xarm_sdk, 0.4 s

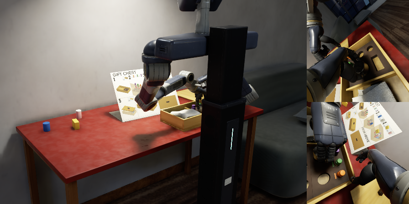R 382 -400 873, 4 4 -100, 69 72 5, 60, tips 15 9 124, 23 84 126, 6 84 125, -10 40 66, -21 40 59. L 291 -307 835, 1 -10 -100, -7 99 -10, 39, tips 15 -17 124, 24 -72 125, 6 -72 125, -10 -42 56, -22 -42 51. Base. Camera -951 1037 1452, 75 -59 -31, -62 -79 0
right.set_servo_cartesian([381.9, -400.2, 872.8, 176.9, -0.1, 136.2])
right.set_gripper_position(535)
right.move_thumb(15.1, 9.0, 124.4)
right.move_index(23.3, 84.4, 125.7)
right.move_middle(6.2, 84.4, 125.3)
right.move_ring(-10.2, 40.3, 65.8)
right.move_little(-21.3, 39.5, 59.0)
left.set_servo_cartesian([290.7, -306.9, 834.8, -174.4, 0.3, -175.9])
left.set_gripper_position(349)
left.move_thumb(14.7, -17.5, 124.0)
left.move_index(23.6, -72.1, 125.2)
left.move_middle(6.1, -71.7, 125.2)
left.move_ring(-10.5, -42.3, 56.3)
left.move_little(-21.9, -41.6, 51.3)
base.move(0.0, 0.0, 0.0)

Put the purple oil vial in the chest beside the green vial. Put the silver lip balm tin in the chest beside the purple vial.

right.set_servo_cartesian([381.9, -400.3, 872.8, 176.9, -0.1, 136.2])
right.set_gripper_position(534)
right.move_thumb(15.3, 9.0, 124.4)
right.move_index(23.3, 84.6, 125.7)
right.move_middle(6.1, 83.7, 125.3)
right.move_ring(-10.3, 40.2, 65.8)
right.move_little(-21.7, 39.5, 58.4)
left.set_servo_cartesian([291.4, -306.7, 829.0, -174.4, 0.3, -175.9])
left.set_gripper_position(216)
left.move_thumb(15.9, -29.1, 122.3)
left.move_index(22.8, -65.9, 124.1)
left.move_middle(6.1, -66.6, 123.1)
left.move_ring(-10.7, -42.5, 56.0)
left.move_little(-21.2, -40.8, 51.9)
